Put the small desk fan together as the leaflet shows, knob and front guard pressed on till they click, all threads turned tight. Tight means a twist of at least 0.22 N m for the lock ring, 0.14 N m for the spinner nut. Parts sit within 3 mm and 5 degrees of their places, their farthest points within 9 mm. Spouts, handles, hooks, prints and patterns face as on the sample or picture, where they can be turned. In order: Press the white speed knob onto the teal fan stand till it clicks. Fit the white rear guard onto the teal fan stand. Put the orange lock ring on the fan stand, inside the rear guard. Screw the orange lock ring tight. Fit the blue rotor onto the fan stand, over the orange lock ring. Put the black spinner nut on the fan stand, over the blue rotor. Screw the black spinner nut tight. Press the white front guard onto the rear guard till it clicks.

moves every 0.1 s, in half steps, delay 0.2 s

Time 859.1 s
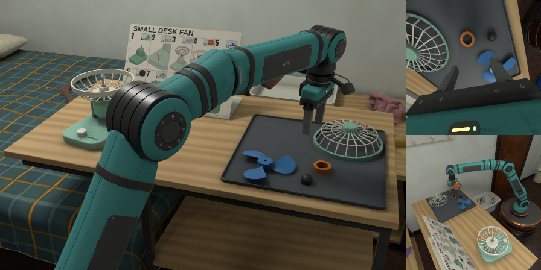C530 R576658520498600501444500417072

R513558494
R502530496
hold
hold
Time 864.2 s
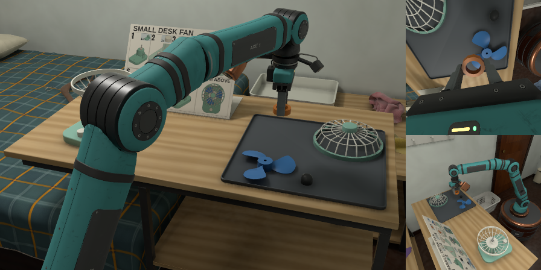C530 R548643533501600500478500402047

R385448549500470502500
R381452550500470500500
R382454550500470500500
R380458549500470500500
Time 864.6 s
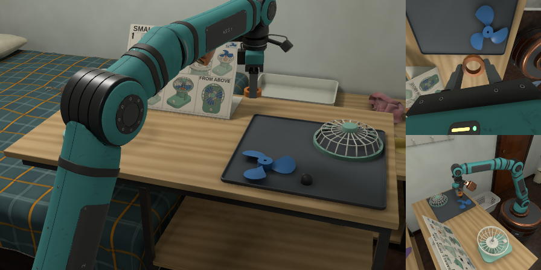C530 R528634541500600500496500400047

R380460549500470500500
R379464550500470500500
R379466551500470502500
R378470550502470502500
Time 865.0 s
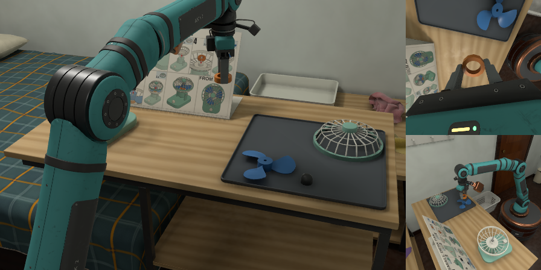C530 R507627550501600500514500401047

R379472550502470502500
R377474549500470500500
R377476550500470500500
R377482552500470500500
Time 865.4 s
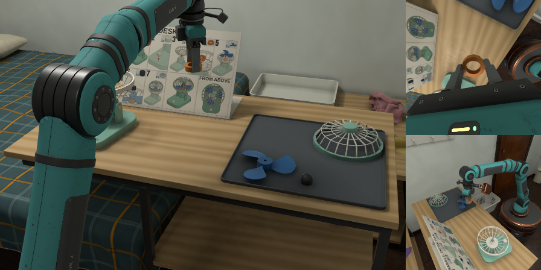C530 R487623559500600500531500405047

R377482551502470501500
R377486551502470501500
R377488551502470501500
R376496551499470502500
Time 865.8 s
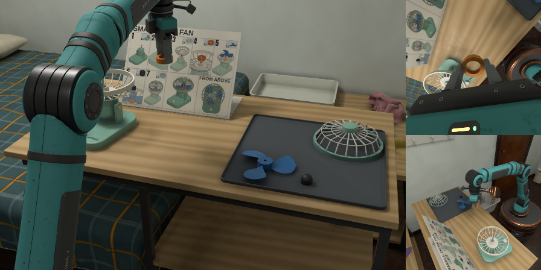C530 R465620569501600500548500412047

R377500549499470502500
R377506550500472500500
R379512549502474501500
R380522549502478501500
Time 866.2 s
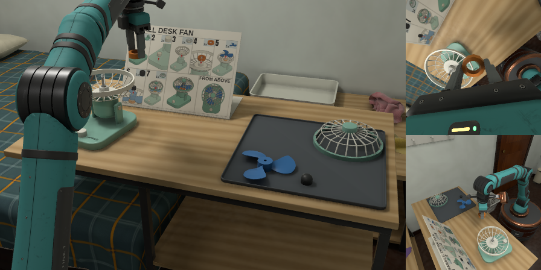C530 R444620578500600500563499422047

R387536547502482501500
R402552540500488500500
R421564532500492500500
R449560519
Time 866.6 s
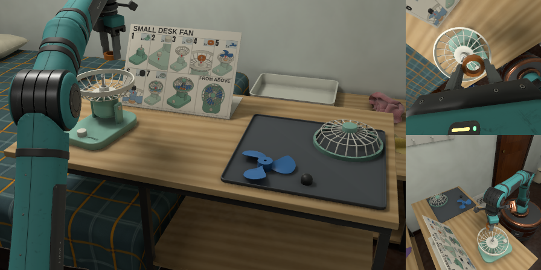C530 R424626587501600500571500430047

R474546508
R492524500
hold
R500500497
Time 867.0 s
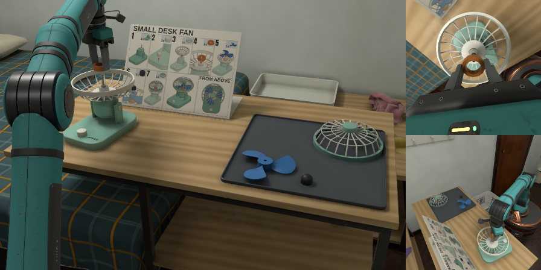C530 R418636589501600500572500431047

hold
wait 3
R504496496
R506496495
hold
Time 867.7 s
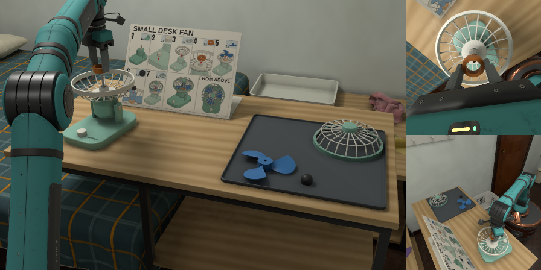C530 R418636589500600500573500431047

R502496496
hold
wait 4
R500508497
R500524497
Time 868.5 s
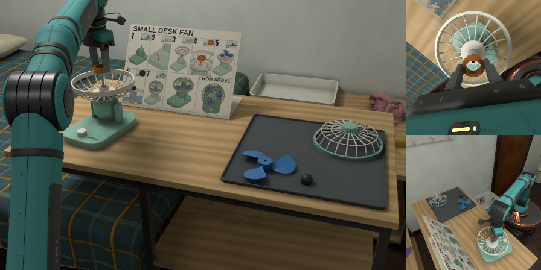C530 R418636589500600500572500431047

R500546497
R501562499
R500560497
R500550497
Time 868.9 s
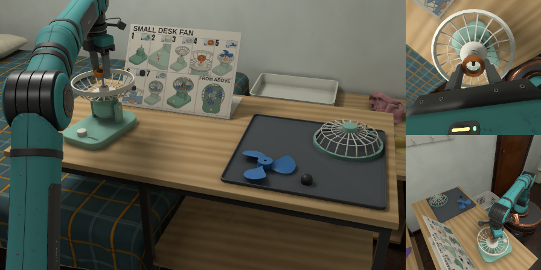C530 R418643589500600500572500431047

R500532497
R502520496
R501512499
R500510497
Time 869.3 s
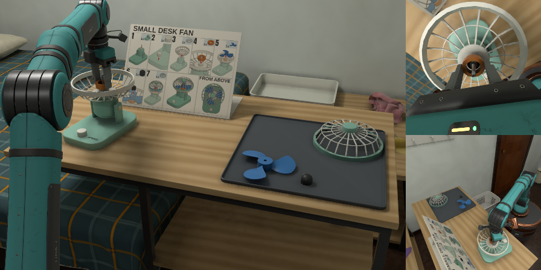C530 R418650589501600500572500431047

hold
R500500497
hold
hold
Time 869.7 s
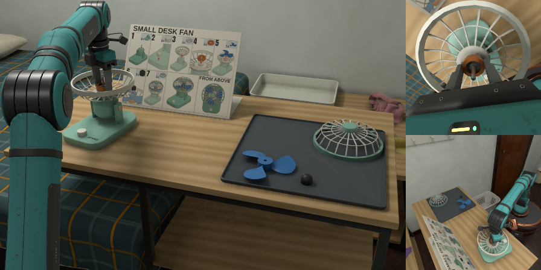C530 R418652589500600500572500431047

R500500497501546501500
R500500497501590501500
R500500497500624500500
R499500497500634500500
R501500498500636500500
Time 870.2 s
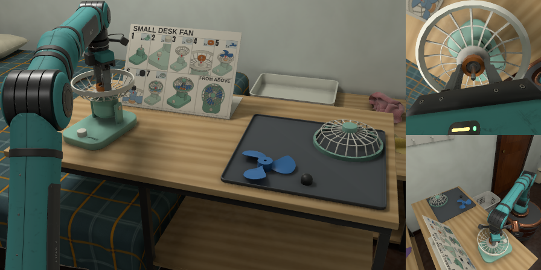C530 R418652589500600500548500412047

R500498498500638500500
R500498498500638500500
R500498498500638500500
R501498497500636500500
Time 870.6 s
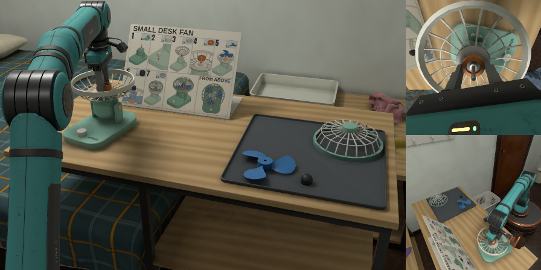C530 R418652589500600500469500405047

R500498497500636500500
R501498499500636500500
R501498498500636500500
R501498498500636500500
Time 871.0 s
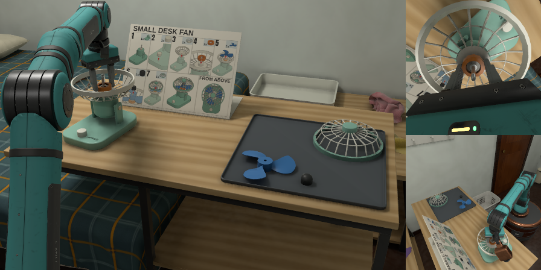C530 R418652589500600500409500457047

R500498498500636500500
R500498498500636500500
R501498498500636500500
R501498497500636500500
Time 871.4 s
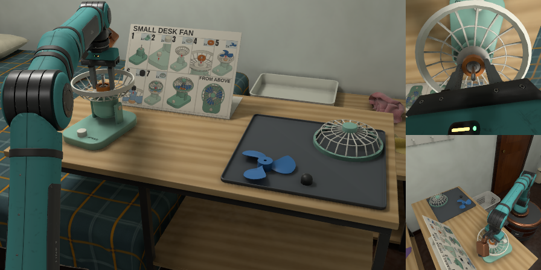C530 R418652589500600500407500537047

R500498497500636500500
R500498497500636500500
R502498496500636500500
R501498496500636500500
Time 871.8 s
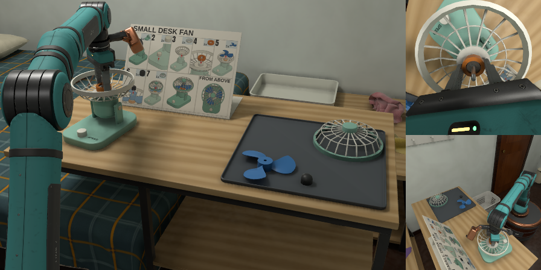C530 R418652589500600500463500593047

R500498496500636500500
R499498496498636500500
R501498497498636501500
R501498497498636501500
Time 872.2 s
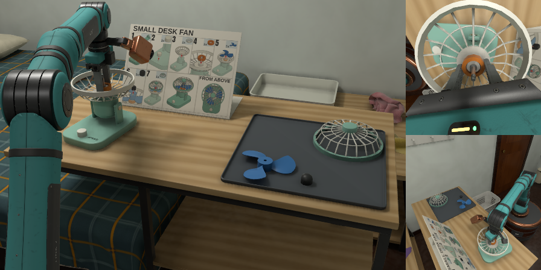C530 R418652589500600500542499591047

R500498497500628500500
R500498497500592500500
hold
hold
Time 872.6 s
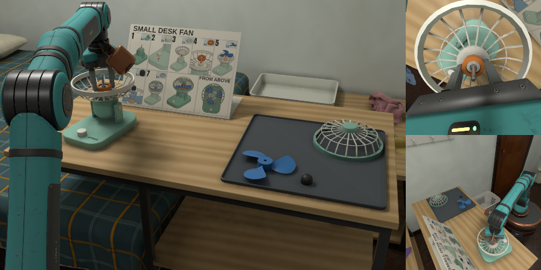C530 R418652589500600500594499534047

hold
hold
hold
R501498496500500502510
R501498496500500502509
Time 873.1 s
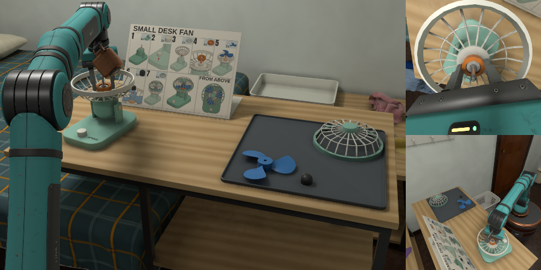C530 R418652589500600500598500522047

hold
hold
R500496498500476500500
R500496498500432500500
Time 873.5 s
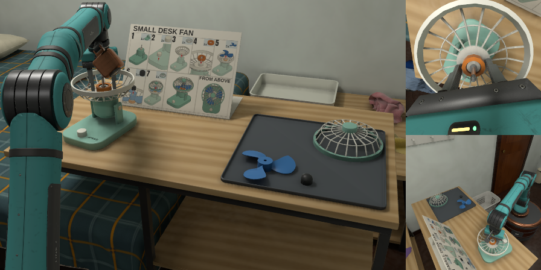C530 R418653589500600500598500522056

R501496498500392500500
R501496498503372499500
R501496498503364499500
R500496497503362500500
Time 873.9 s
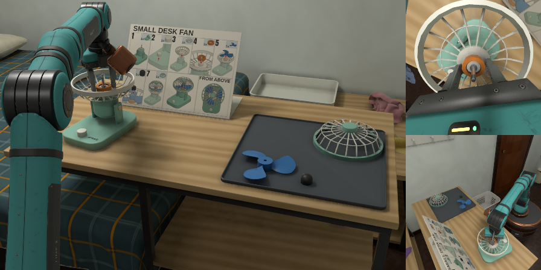C530 R418652589500600500574501567056

R500498497500362500500
R501498497500364500500
R502496498502364500500
R500496496502362500500
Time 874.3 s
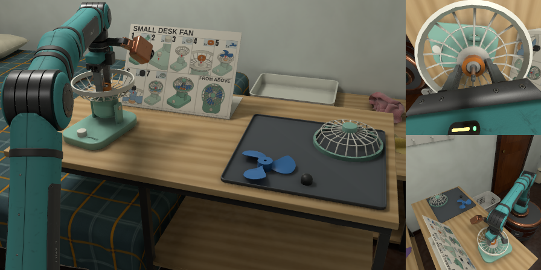C530 R418653589500600499501501600056

R501496496502362500500
R502496496502362501500
R501496498502364501500
R500496497501364501500
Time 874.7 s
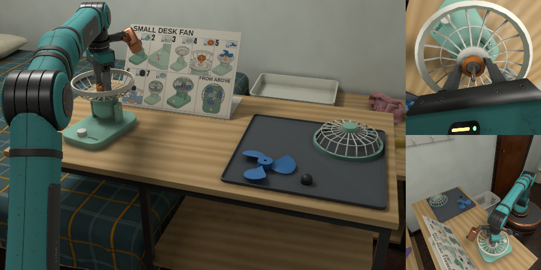C530 R418653589500600500427500568056

R501496497500364500500
R501498497500362500500
R502498498502362500500
R500496498502362502500
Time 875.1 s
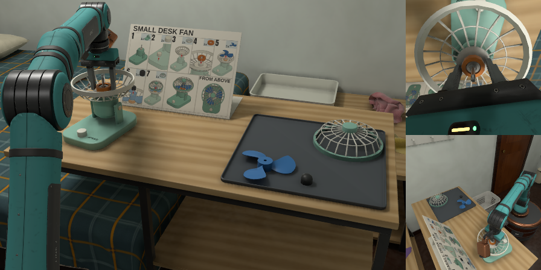C530 R418652589501600500400501493056

R501496496499364502500
R501496498499364502500
R501498498500364500500
R500496497500362500500
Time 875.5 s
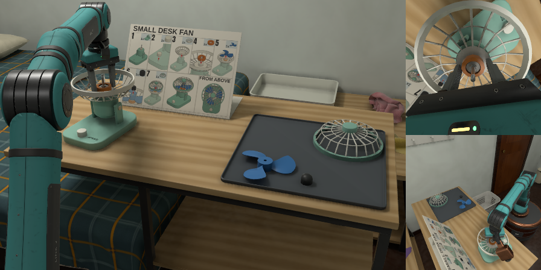C530 R418653589500600500437500422056

R501496497500362500500
R501496498500362500500
R502498498500364500500
R500496498500364500500
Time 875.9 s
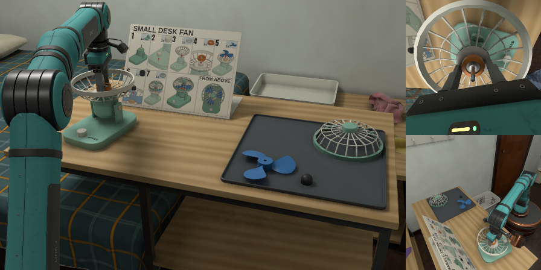C530 R418652589500600500514500401056

R499496497500364500500
R499496497500362500500
R500498497499386499500
R501496497499430498500
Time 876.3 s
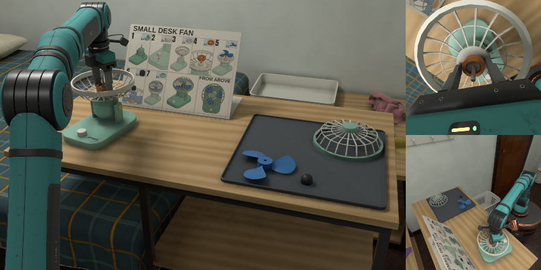C530 R418652589500600501582501443056

R501496497
R501496497
R501496498500500500488
hold
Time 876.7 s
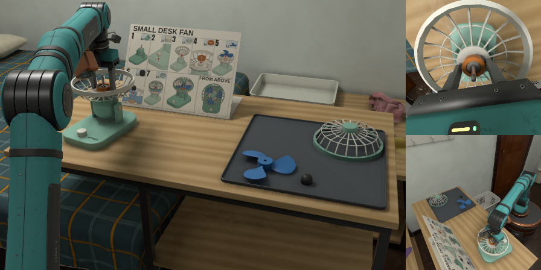C530 R418652589500600500596500471056

hold
hold
R501498498500526500500
R501498498500568500495
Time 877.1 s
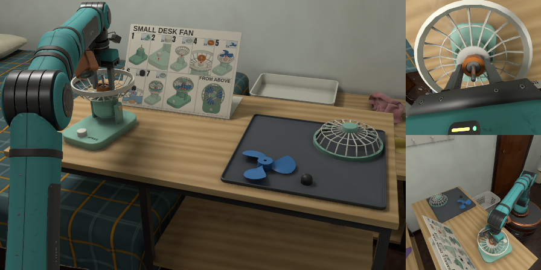C530 R418652589500600500596500470048

R501498497500608500500
R501498497500628500500
R500498497500636500500
R500498497500638500500
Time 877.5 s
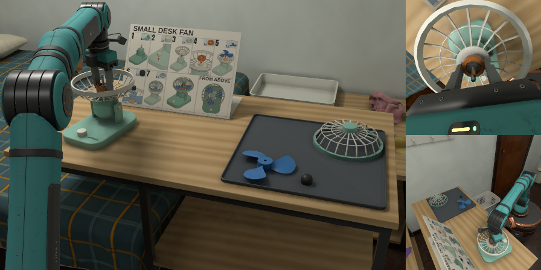C530 R418652589500600500568500427048

R499498497500638500500
R501498498500636500500
R500498498500636500500
R500498498500638500500
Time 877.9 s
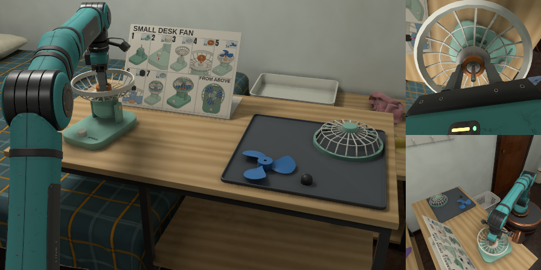C530 R418653589500600500492500400048

R501498498500638500500
R501498497500638500500
R500498497500636500500
R500498497500636500500
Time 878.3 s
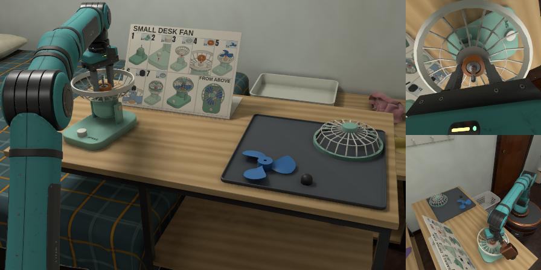C530 R418653589500600500422500438048

R501498498500638500500
R501498498500638500500
R500498498500638500500
R500498498500636500500
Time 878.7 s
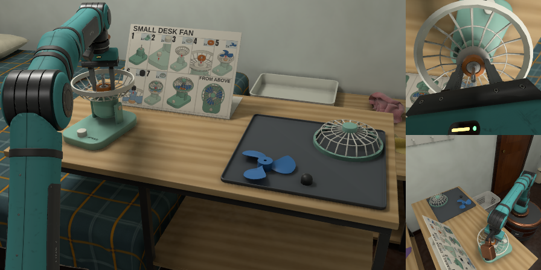C530 R418653589500600500401500515048

R501498497500636500500
R501498497500638500500
R500498497500638500500
R499498497500638500500
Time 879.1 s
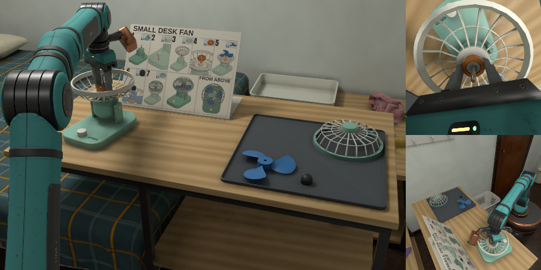C530 R418653589500600500443500582048

R501498498500638500500
R500498498500638500500
R500498498500636500500
R502498498500636500500
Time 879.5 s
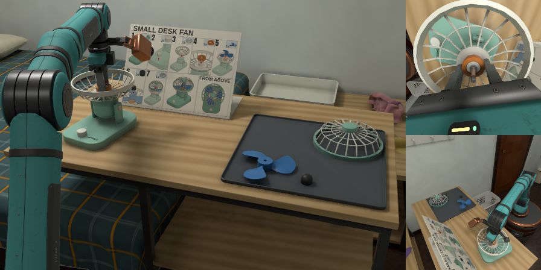C530 R418653589500600500523500597048

R501498497500636500500
R500498497500638500500
R500498497500614500500
R501498498500570500500
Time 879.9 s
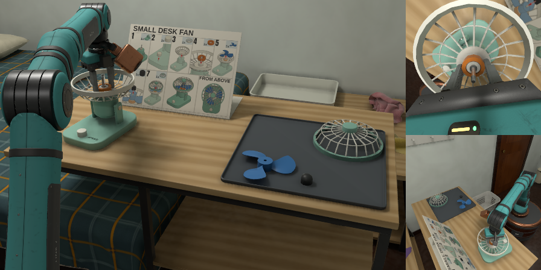C530 R418653589500600500586500550048

hold
hold
hold
hold
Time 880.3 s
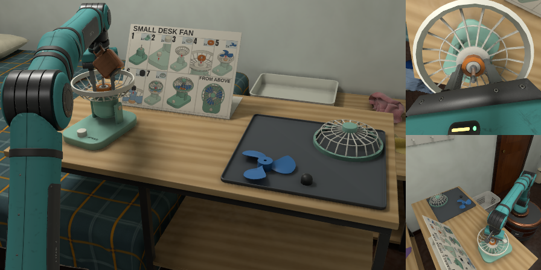C530 R418653589500600500598500522048

R500498498500500500510
R500498498500500500509
hold
hold
R501494496502492500500
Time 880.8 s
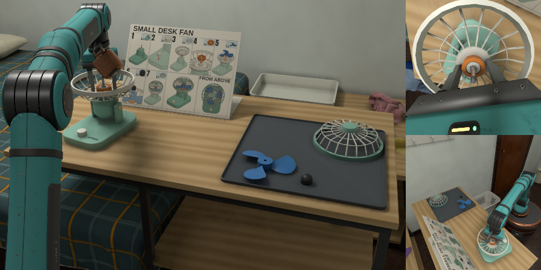C530 R418653589500600500598500522057

R501496496502454500500
R501496496500410500500
R501496498500380500500
R501496498500368500500
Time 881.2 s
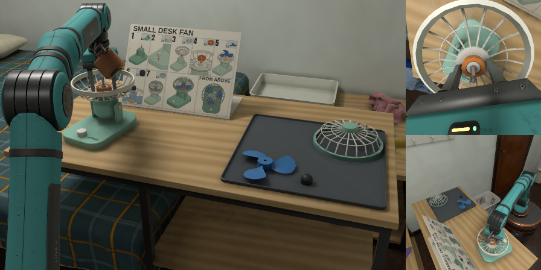C530 R418653589500600500593500536057

R500496497500364500500
R500496497501362499500
R501498497502362499500
R501496497502362499500
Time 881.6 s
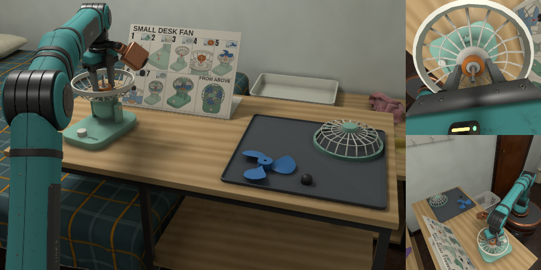C530 R418653589500600500541500591057

R502496496502362500500
R500496496502362500500
R501496496500364500500
R501496498500364500500
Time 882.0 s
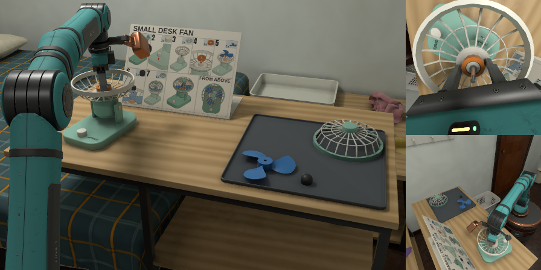C530 R418653589500600500461500592057

R501498498502364501500
R500498497501362502500
R501496497501362502500
R500496498500362500500
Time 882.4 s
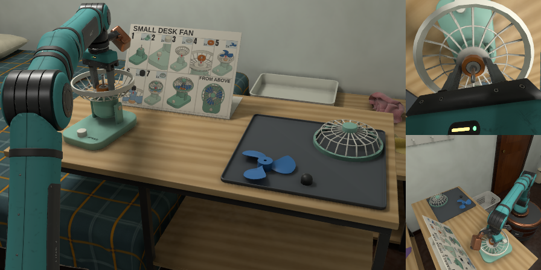C530 R418653589500600500406500534057

R500496498500364500500
R500496498500364500500
R501496496499364502500
R502498497499362502500
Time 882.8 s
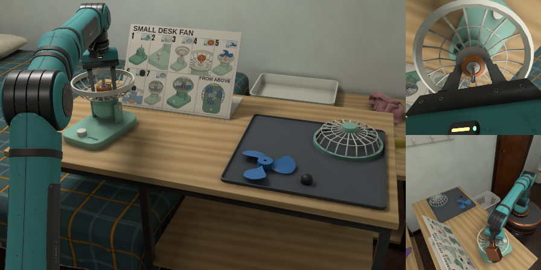C530 R418653589501600500411501454057

R503498497500362500500
R501498497500362500500
R499496498500364500500
R500496498500364500500
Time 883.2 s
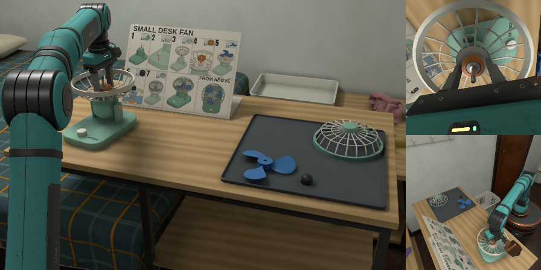C530 R418653589500600500473500404057

R500496498500364500500
R501496496500362500500
R502496496498362499500
R501496498498370499500
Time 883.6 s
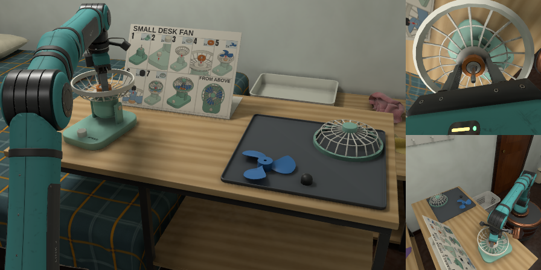C530 R418653589500600501552501415057

R500498497499408498500
R499498498500452500500
hold
R501496497500498500488
